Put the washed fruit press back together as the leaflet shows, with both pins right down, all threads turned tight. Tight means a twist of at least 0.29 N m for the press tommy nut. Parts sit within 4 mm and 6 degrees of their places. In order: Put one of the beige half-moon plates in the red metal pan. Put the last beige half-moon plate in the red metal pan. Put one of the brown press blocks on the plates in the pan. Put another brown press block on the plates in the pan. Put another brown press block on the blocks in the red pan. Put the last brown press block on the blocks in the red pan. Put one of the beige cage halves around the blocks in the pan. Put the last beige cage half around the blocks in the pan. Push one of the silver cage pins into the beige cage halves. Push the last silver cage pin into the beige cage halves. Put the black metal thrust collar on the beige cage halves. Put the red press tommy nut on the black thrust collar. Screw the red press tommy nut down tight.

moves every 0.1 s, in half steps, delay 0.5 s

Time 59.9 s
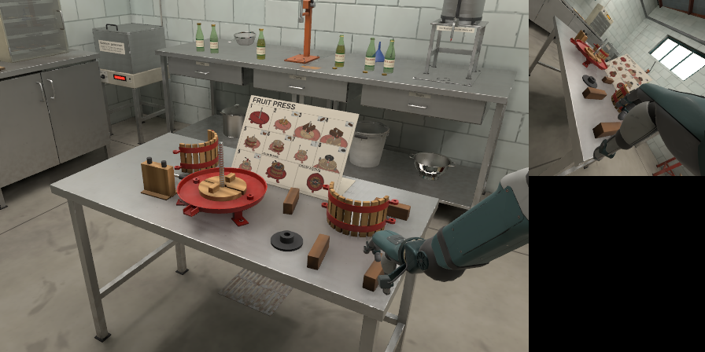C526 R566644440495594535477465591083t515493625i520600626m504582625e591540337

R500506511503492488500t500517501i500488501m500488500
R502512520506484476500i500486501m500488500
R504518530509476465500t500512500i500488500m500488500
R504522537512472457500t500513500i500488500m500488500
R504526541512468451500t500508500i500488500m500488500
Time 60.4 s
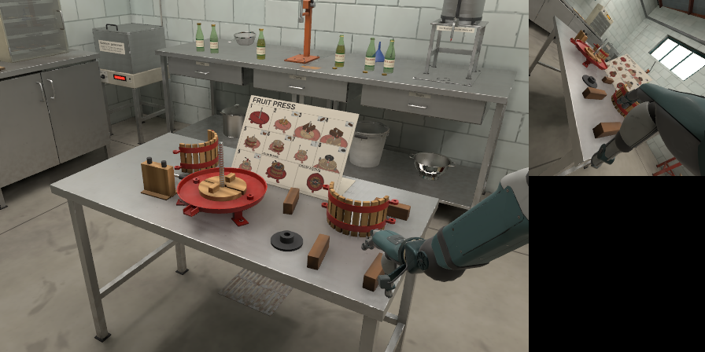C526 R566644440495594535477465591096t515488623i521606624m504606625e591540337

R505528544514466447500t500506500i500489500m500489500
R505528544514466447500t500504500i500495500m500495500
R506528542512468451500t500499500i501500500m499500500
R505524535512474457500t501504500i500497500m500499500
